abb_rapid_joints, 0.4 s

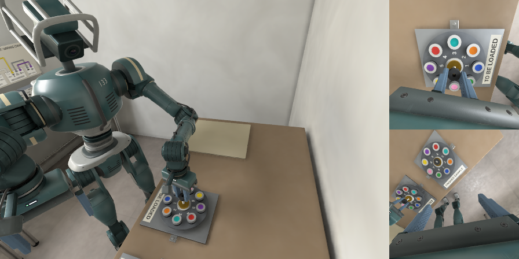R joints 105 51 -89 94 -79 102 -126, 477 -271 1165, 0 0 -100, -18 -98 0, 110. L joints 57 12 -59 81 54 -104 155, 493 46 949, 0 0 -100, -99 -17 0, 28. Torso joints 475. Base. Camera 866 -233 1542, -58 59 -56, 75 66 -9
T_ROB_R: MoveAbsJ [105.4,51.5,-89.1,93.8,-79.2,102.2,-126.4], vmax, fine, tool0;
T_ROB_R: g_MoveTo 110.0;
T_ROB_L: MoveAbsJ [57.4,12.3,-59.1,81.3,54.1,-104.4,155.0], vmax, fine, tool0;
T_ROB_L: g_MoveTo 28.1;
Set_torso [474.7];
Set_base [0.0,0.0,0.0];

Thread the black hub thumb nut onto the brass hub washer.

T_ROB_L: MoveAbsJ [57.0,12.2,-59.4,80.9,53.7,-103.8,154.8], vmax, fine, tool0;
T_ROB_L: g_MoveTo 19.4;
Set_base [0.0,0.1,0.0];
